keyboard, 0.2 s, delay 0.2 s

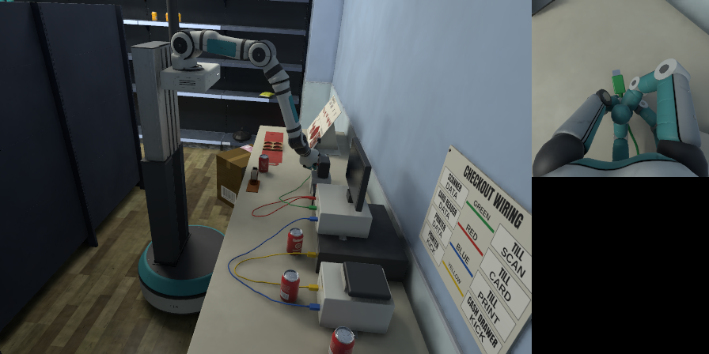R 299 717 1502, 50 74 45, -6 55 -84, 15, tips 0 16 121, 19 -10 106, 7 6 134, 13 -17 89, -6 -3 133. Base. Camera 760, 2 46 89, 100 -5 0

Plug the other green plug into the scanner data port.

> x4
